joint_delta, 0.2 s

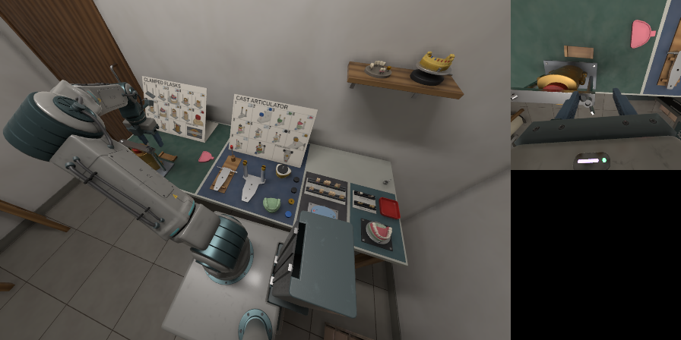R joints 5 44 -47 85 34 67 27, 537 -318 197, -1 1 -100, -99 -10 0, 63. Torso joints 581. Base. Head -74 54. Camera -54 79 733, 17 -57 -80, -96 -28 0

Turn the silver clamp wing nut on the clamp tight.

R495468492562490470473499 B500500500
